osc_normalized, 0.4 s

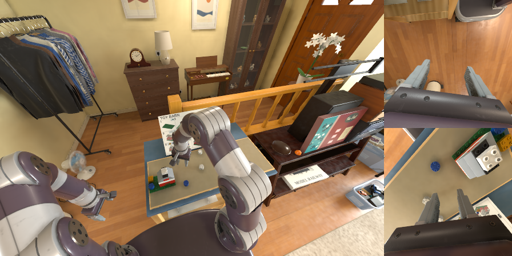R 419 -88 165, 1 1 -100, 50 87 1, 40. L 321 328 101, -1 0 -100, -96 27 0, 76. Base. Camera 21 -23 821, 69 -21 -69, -29 -96 0

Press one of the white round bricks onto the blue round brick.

[0.061, -0.543, -0.356, -0.008, 0.006, 0.575, 0.15, -0.001, -0.002, 0.001, 0.000, 0.000, 0.000, -0.63, 0.000, 0.000, 0.000]
